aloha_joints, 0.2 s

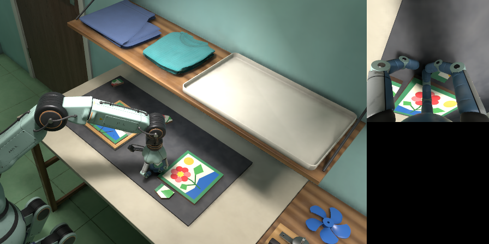R joints 40 31 69 10 70 -48, 478 -369 13, 0 1 -100, 100 8 0, 11, tips 0 -27 132, 6 0 133, -7 0 133. Torso joints 13. Base. Camera -202 -1010 1178, 58 44 -69, 66 -75 7
[0.707, 0.540, 1.196, 0.175, 1.228, -0.833, 0.07, 0.000, -0.027, 0.132, 0.006, 0.000, 0.133, -0.007, 0.000, 0.133, 0.013, 0.000, 0.000, 0.000]

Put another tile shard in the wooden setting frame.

[0.696, 0.552, 1.174, 0.172, 1.236, -0.819, 0.07, 0.000, -0.029, 0.132, 0.005, 0.002, 0.133, -0.004, 0.002, 0.132, 0.013, 0.000, 0.000, 0.000]
